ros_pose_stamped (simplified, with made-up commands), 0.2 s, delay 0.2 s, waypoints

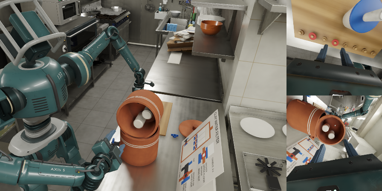R 475 -1 307, -25 96 -10, -58 -7 81, 60. L 215 597 81, -1 2 -100, 36 -93 -2, 41. Base. Camera 887 -552 919, -42 75 -51, 86 51 4
right_pose: {position: {x: 0.4745, y: -0.0006, z: 0.3075}, orientation: {x: -0.312, y: 0.672, z: 0.660, w: 0.120}}
right_gripper: {position: 0.0600}
left_pose: {position: {x: 0.2149, y: 0.5970, z: 0.0809}, orientation: {x: -0.983, y: -0.183, z: 0.004, w: 0.008}}
left_gripper: {position: 0.0408}
base: {forward: 0.0000, left: 0.0000, turn_left: 0.000}

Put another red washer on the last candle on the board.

right_pose: {position: {x: 0.4753, y: 0.0004, z: 0.3079}, orientation: {x: -0.308, y: 0.674, z: 0.661, w: 0.118}}
left_pose: {position: {x: 0.2165, y: 0.5944, z: 0.0344}, orientation: {x: -0.983, y: -0.183, z: 0.004, w: 0.008}}
base: {forward: 0.0002, left: -0.0001, turn_left: 0.000}
